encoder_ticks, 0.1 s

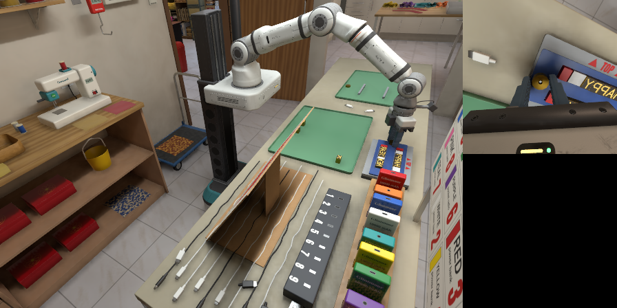R joints 8 63 62 0 54 -36, 752 -101 40, 1 0 -100, 47 -88 1, 31. Torso joints 573. Base. Camera 706 -1102 642, -47 65 -59, 84 53 -9
2142,2768,2757,2046,2660,1638,31,573,0,0,2048

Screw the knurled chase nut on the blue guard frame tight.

2142,2771,2749,2044,2670,1298,31,573,0,0,2048
